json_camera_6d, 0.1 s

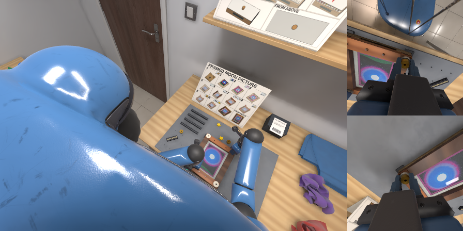R 358 210 796, 0 52 86, -87 42 -25, 24. L 92 273 758, 0 51 86, -88 -41 24, 22. Base. Camera 862, 0 -51 -86
{"right": {"position": [0.358, 0.210, 0.796], "rotation": [0.488, 0.747, -0.451, -0.873, 0.419, -0.250], "gripper": 0.024}, "left": {"position": [0.092, 0.273, 0.758], "rotation": [-0.472, 0.758, -0.451, -0.882, -0.405, 0.242], "gripper": 0.022}, "base": [0.000, 0.000, 0.000]}

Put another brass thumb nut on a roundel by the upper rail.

{"right": {"position": [0.357, 0.209, 0.796], "rotation": [0.073, 0.856, -0.511, -0.997, 0.063, -0.036], "gripper": 0.018}, "left": {"position": [0.092, 0.273, 0.758], "rotation": [-0.806, 0.509, -0.303, -0.592, -0.692, 0.413], "gripper": 0.018}, "base": [0.000, 0.000, 0.000]}
